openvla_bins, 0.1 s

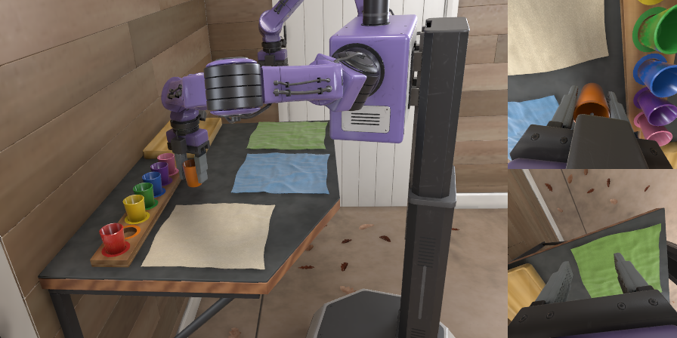R 73 -295 1561, 8 90 42, 95 5 -29, 70. L -155 16 1127, 8 90 43, -87 -15 47, 47. Base. Camera 540, -8 -90 -42

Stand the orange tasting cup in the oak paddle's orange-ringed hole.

128 128 128 128 128 128 189 123 130 117 128 127 128 119 128 128 128
